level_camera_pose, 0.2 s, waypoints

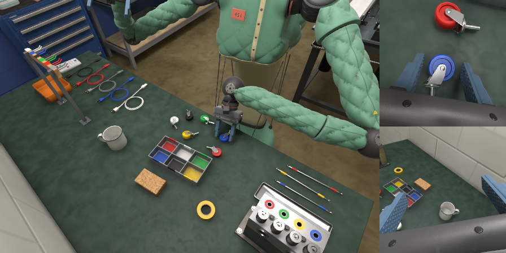R -312 278 789, -1 35 -93, -92 -37 -13, 110. L 80 732 553, -20 83 -52, -85 11 51, 54. Camera 760, -7 76 64, 100 9 0
R422569447499535407408463487110 L520683388480583448415511551054

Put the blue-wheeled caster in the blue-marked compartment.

R422569447499535406408463487110 L520684388480583449415511552054
